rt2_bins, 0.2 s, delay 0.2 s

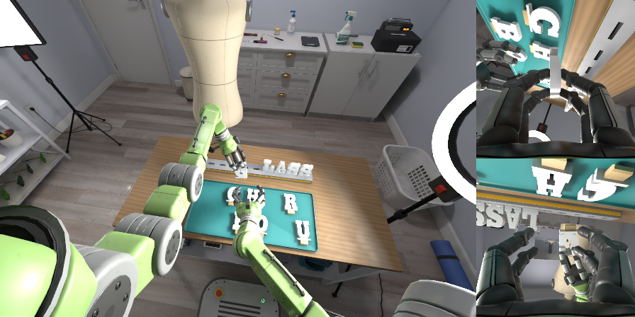R 486 15 120, 92 6 -38, -11 99 -12, 68, tips 19 -41 147, 18 43 147, -18 38 146, -18 -39 147. L 593 67 158, -22 -49 -84, 95 6 -29, 9, tips 18 11 146, 18 -14 146, -18 -14 146, -18 11 145. Base. Camera 107 11 837, 60 8 -79, 14 -99 0

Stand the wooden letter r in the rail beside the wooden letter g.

0 129 94 118 129 162 124 124 128 128 128 128 128 128 128 128 128 128 128 128 145 112 122 136 106 124 254 128 128 128 128 128 128 128 128 128 128 128 128 128 128 128
